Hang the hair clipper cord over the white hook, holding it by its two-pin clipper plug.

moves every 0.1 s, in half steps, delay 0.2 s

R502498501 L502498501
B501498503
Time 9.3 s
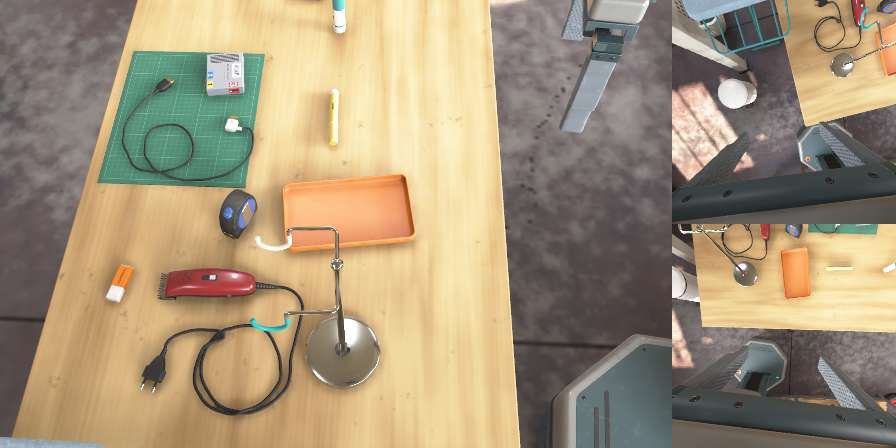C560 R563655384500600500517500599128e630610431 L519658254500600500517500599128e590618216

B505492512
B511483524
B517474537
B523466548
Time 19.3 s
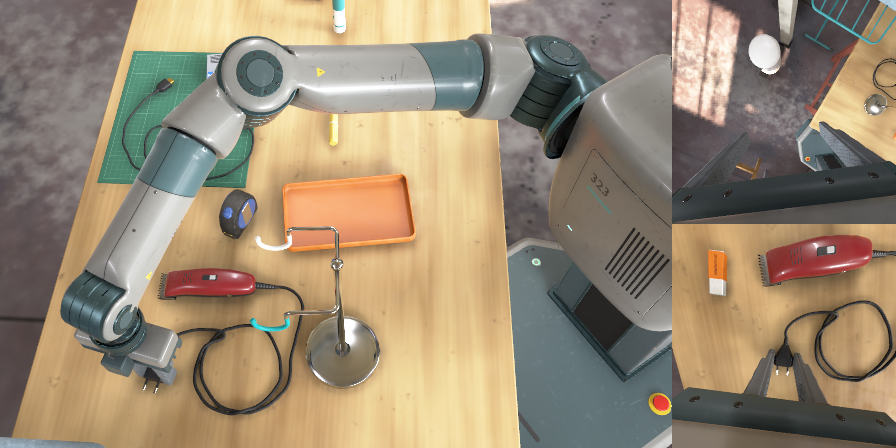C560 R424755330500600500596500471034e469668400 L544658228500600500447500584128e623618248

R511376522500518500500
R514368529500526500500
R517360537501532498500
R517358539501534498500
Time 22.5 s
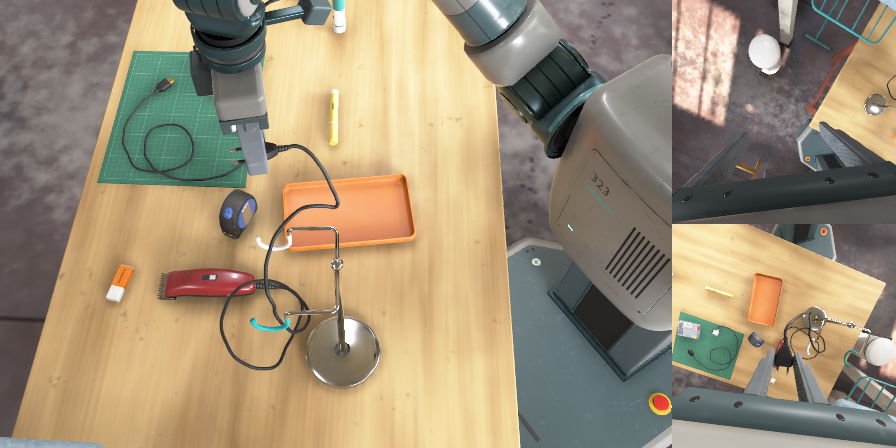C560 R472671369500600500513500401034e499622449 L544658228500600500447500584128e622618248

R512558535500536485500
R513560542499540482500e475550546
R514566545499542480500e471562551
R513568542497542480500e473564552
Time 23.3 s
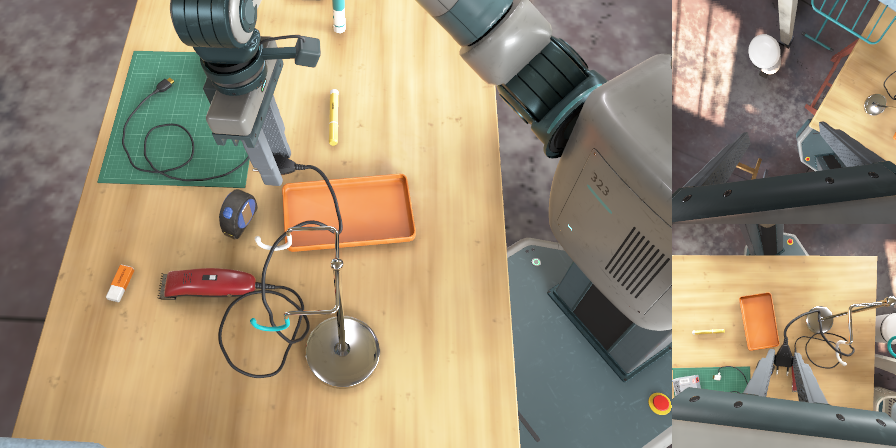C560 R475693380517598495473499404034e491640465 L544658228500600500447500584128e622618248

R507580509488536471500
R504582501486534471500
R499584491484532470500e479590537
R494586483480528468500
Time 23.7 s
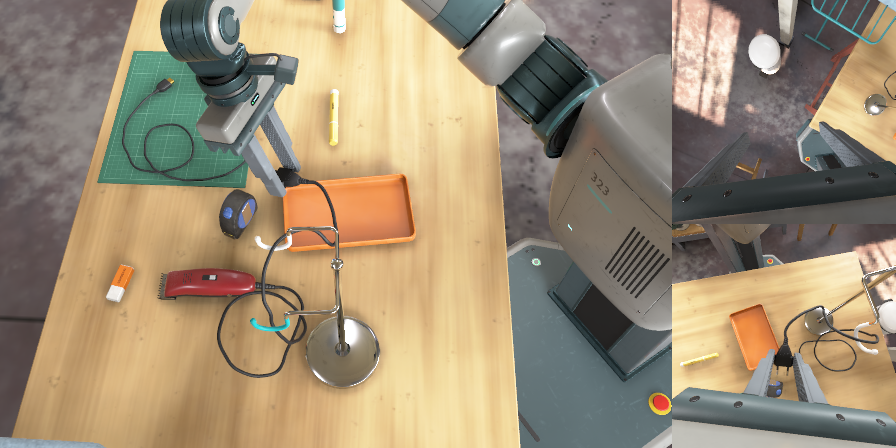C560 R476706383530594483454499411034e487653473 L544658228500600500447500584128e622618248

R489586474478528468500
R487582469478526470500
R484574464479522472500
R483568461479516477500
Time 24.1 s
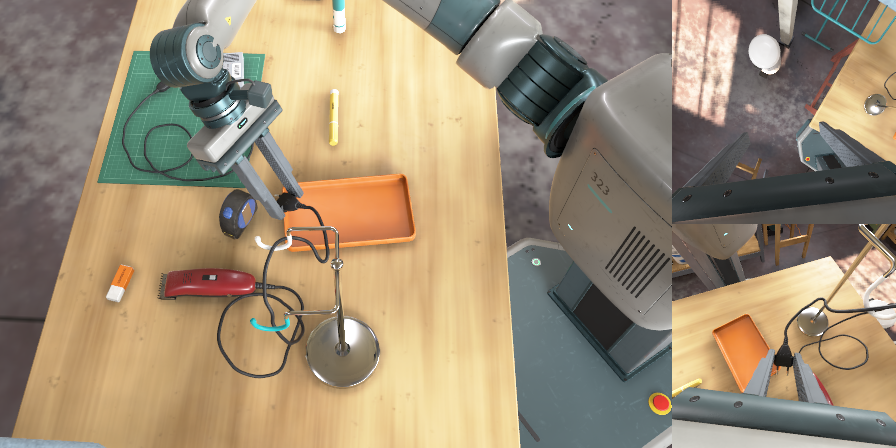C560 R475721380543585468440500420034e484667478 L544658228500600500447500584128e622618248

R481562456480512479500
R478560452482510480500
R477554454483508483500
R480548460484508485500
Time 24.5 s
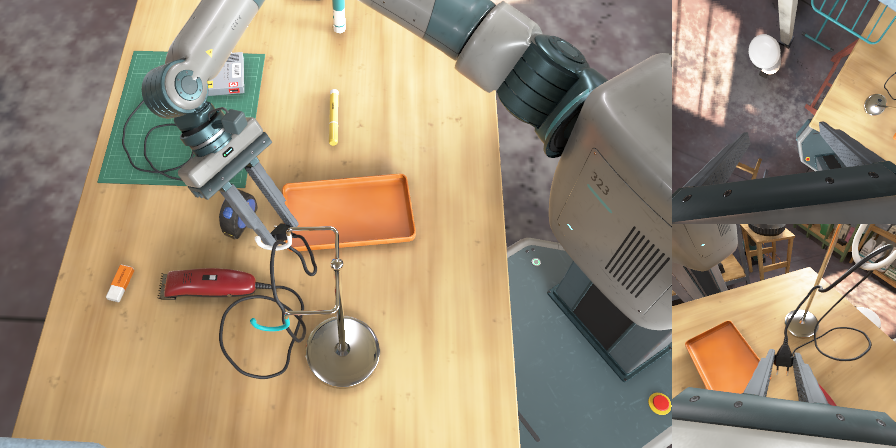C560 R472732373550574455433500426034e481675476 L544658229500600500447500584128e622618248

R488532471
hold
R500502496498502499500
hold
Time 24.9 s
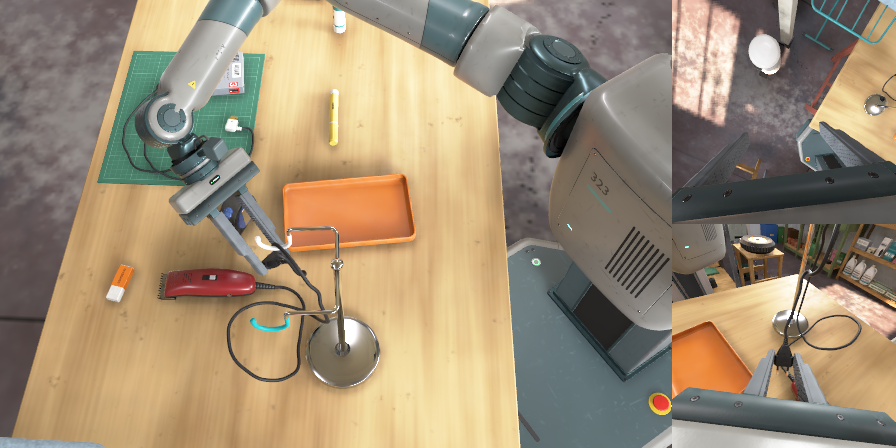C560 R469740367554565447430500428034e478680473 L544658228500600500447500584128e622618248

hold
hold
R503498499500500500540
R503498499500500500540
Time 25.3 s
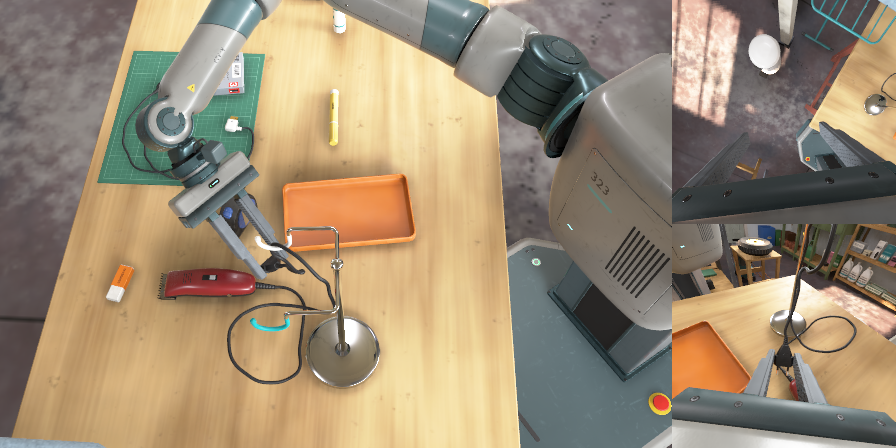C560 R468740367554565447430500429034e478680473 L544658228500600500447500584128e622618248

R503498499500500500534
hold
R501498503
R490488513
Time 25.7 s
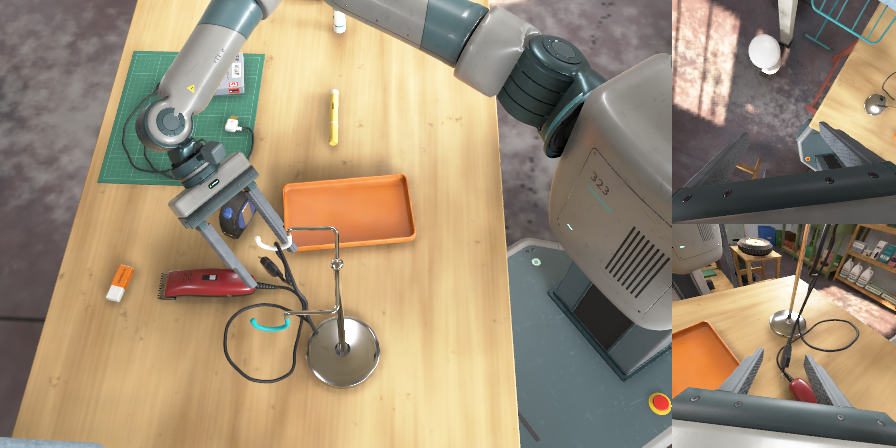C560 R469740367554565447430500429075e478680473 L544658228500600500447500584128e622618248

R477476532502500501500e503492503
R459458553e510486513
R446446569503500503500
R443434578505500504500
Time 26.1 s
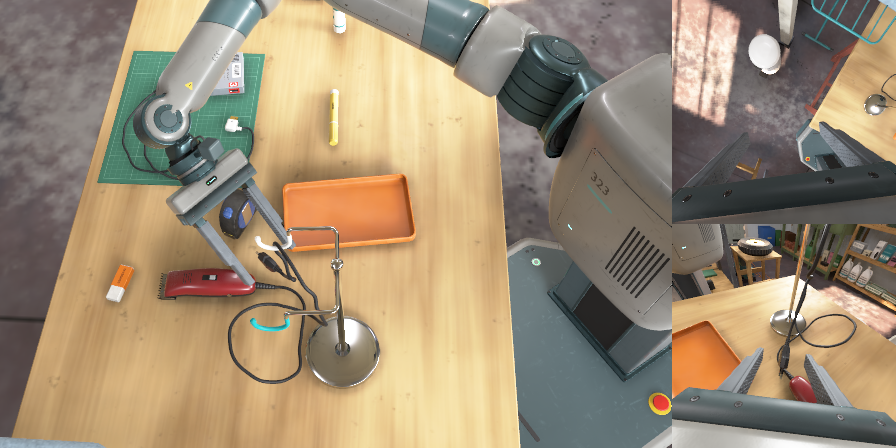C560 R466738369554565447430500429075e479679474 L544658228500600500447500584128e622618248

R445424579506498507500
R452416578509498510500
R457410575513498512500
R463406571514500514500
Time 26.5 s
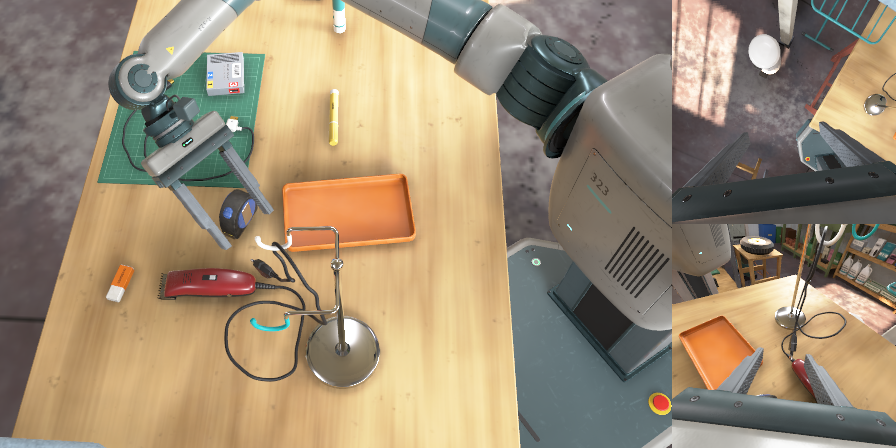C560 R457728382552568448430500429075e482676478 L544658229500600500447500584128e622618248

R466402568514500514500e513454501
R472414558512500513500
R479428548511500511500
R488454530
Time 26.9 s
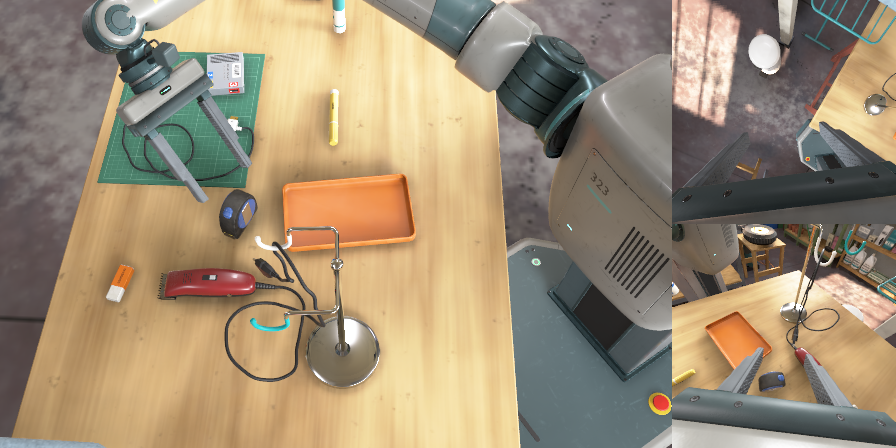C560 R450713394547575453430500429075e485670479 L544658229500600500447500584128e622618248

hold
hold
R502496501
hold
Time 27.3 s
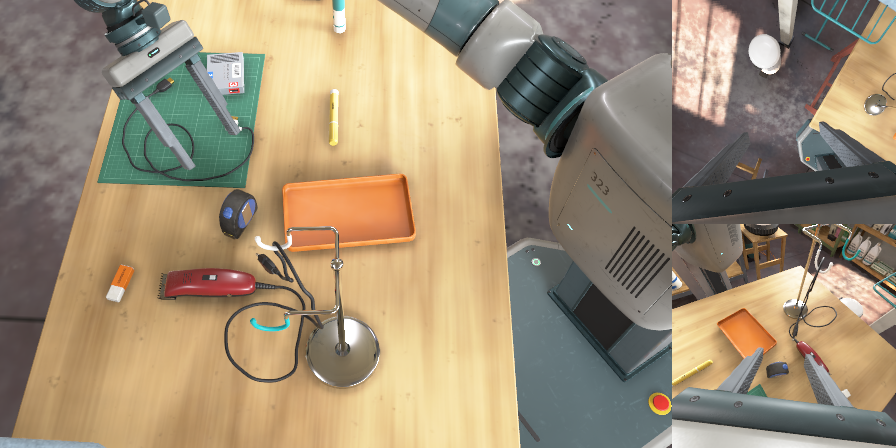C560 R448705399544578456430500429075e485668479 L544658228500600500447500584128e622618248

hold
hold
hold
R503498499
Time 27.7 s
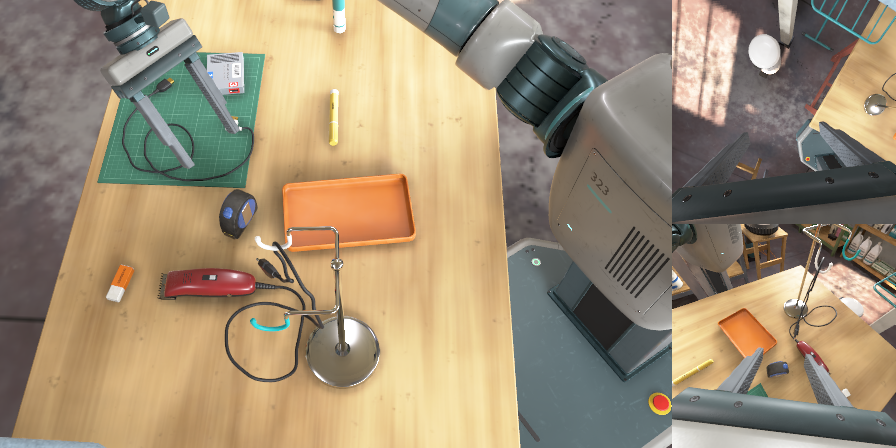C560 R448705399544578456430500429075e485667479 L544658229500600500447500584128e622618248

hold
hold
hold
hold
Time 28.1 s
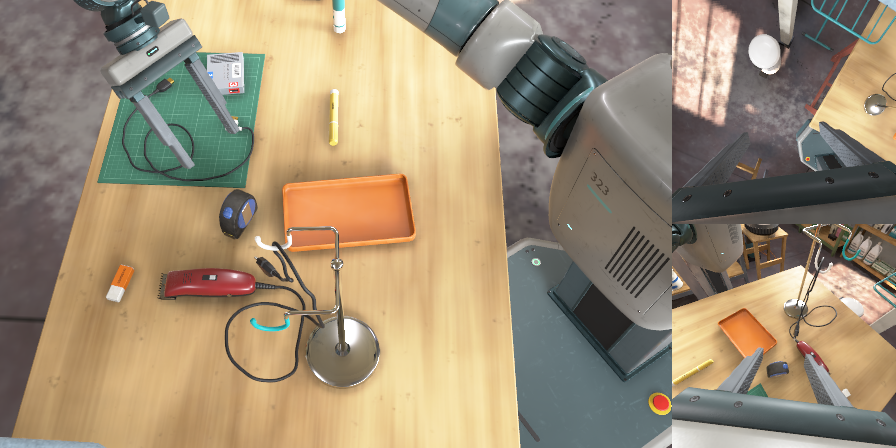C560 R448705399544578456430500429075e485667479 L544658229500600500447500584128e622618248

hold
hold
hold
hold
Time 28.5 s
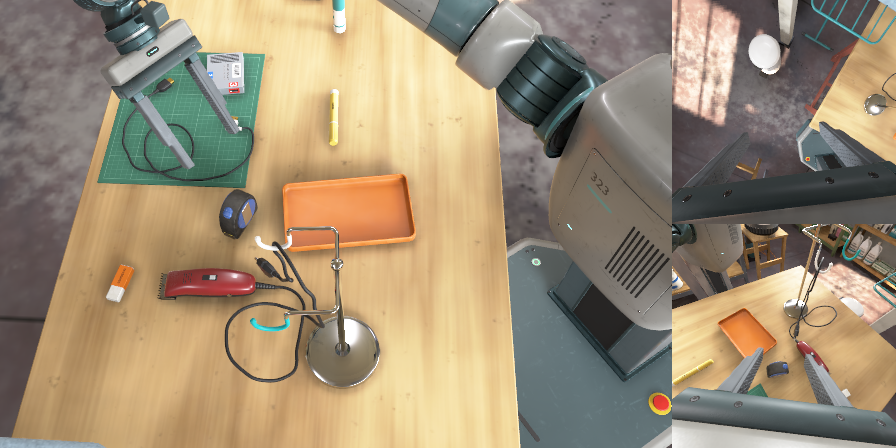C560 R448705399544578456430500429075e485667479 L544658229500600500447500584128e622618248

hold
hold
hold
hold
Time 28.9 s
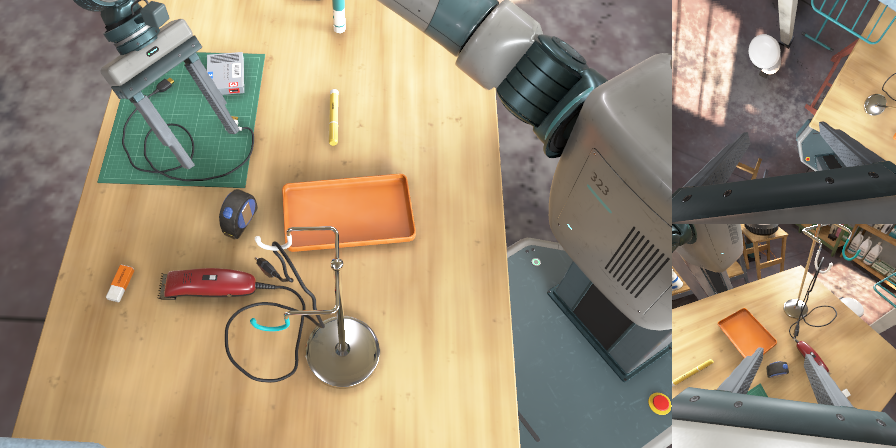C560 R448705399544578456430500429075e485667479 L544658229500600500447500584128e622618248

done
